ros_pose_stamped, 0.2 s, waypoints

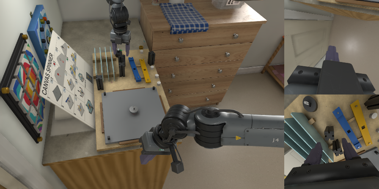R 289 -367 935, 0 0 -100, -93 37 0, 58. L 291 250 965, 37 0 -93, -93 0 -37, 0. Base. Camera 373 506 1572, -16 -65 -74, -98 19 4
right_pose: {position: {x: 0.2890, y: -0.3672, z: 0.9352}, orientation: {x: -0.560, y: 0.829, z: -0.001, w: 0.000}}
right_gripper: {position: 0.0579}
left_pose: {position: {x: 0.2912, y: 0.2504, z: 0.9651}, orientation: {x: -0.694, y: 0.695, z: -0.134, w: 0.135}}
left_gripper: {position: 0.0000}
base: {forward: 0.0000, left: 0.0000, turn_left: 0.000}

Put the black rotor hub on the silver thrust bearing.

right_pose: {position: {x: 0.2908, y: -0.4202, z: 0.9386}, orientation: {x: -0.534, y: 0.845, z: -0.001, w: 0.000}}
right_gripper: {position: 0.0585}
left_pose: {position: {x: 0.2912, y: 0.2502, z: 0.9651}, orientation: {x: -0.694, y: 0.695, z: -0.134, w: 0.135}}
base: {forward: -0.0001, left: 0.0000, turn_left: 0.000}
